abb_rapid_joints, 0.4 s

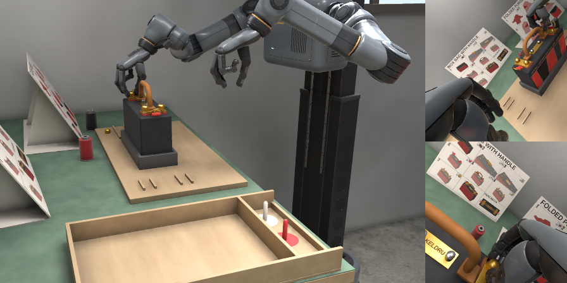R joints 49 39 -43 98 29 -90 65, 667 -148 193, 0 0 -100, 97 -26 0, 11, tips 16 33 123, 25 62 125, 6 59 125, -13 41 57. L joints 38 63 -14 109 76 -82 3, 600 267 288, -1 1 -100, -82 57 1, 22, tips 17 -27 124, 25 -66 125, 6 -66 125, -13 -41 66. Torso joints 700. Base. Camera 1333 1164 519, -57 -76 -32, -80 60 1
T_ROB_R: MoveAbsJ [49.1,39.2,-42.5,98.4,28.8,-89.7,64.6], vmax, fine, tool0;
T_ROB_R: g_MoveTo 11.1;
T_ROB_R: Set_thumb [16.3,32.8,123.2];
T_ROB_R: Set_index [24.8,61.9,125.1];
T_ROB_R: Set_middle [5.6,59.0,124.5];
T_ROB_R: Set_ring [-13.4,41.3,57.3];
T_ROB_L: MoveAbsJ [37.6,62.9,-14.0,108.9,76.1,-81.6,3.5], vmax, fine, tool0;
T_ROB_L: g_MoveTo 22.4;
T_ROB_L: Set_thumb [16.5,-27.4,123.8];
T_ROB_L: Set_index [25.3,-66.2,125.1];
T_ROB_L: Set_middle [5.6,-66.5,124.8];
T_ROB_L: Set_ring [-13.1,-40.5,66.3];
Set_torso [700.1];
Set_base [0.0,0.0,0.0];

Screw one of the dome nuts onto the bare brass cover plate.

T_ROB_R: MoveAbsJ [52.0,33.5,-43.7,92.9,23.6,-100.3,78.3], vmax, fine, tool0;
T_ROB_R: g_MoveTo 9.6;
T_ROB_R: Set_thumb [16.3,32.4,123.2];
T_ROB_R: Set_index [24.9,62.1,125.1];
T_ROB_R: Set_middle [5.6,59.1,124.5];
T_ROB_R: Set_ring [-13.3,41.4,57.1];
T_ROB_L: MoveAbsJ [37.6,62.9,-13.9,108.8,76.1,-81.6,3.4], vmax, fine, tool0;
T_ROB_L: g_MoveTo 22.6;
T_ROB_L: Set_thumb [16.5,-27.6,123.8];
T_ROB_L: Set_index [25.4,-66.1,124.3];
T_ROB_L: Set_middle [5.6,-66.8,124.6];
T_ROB_L: Set_ring [-13.3,-40.5,66.4];
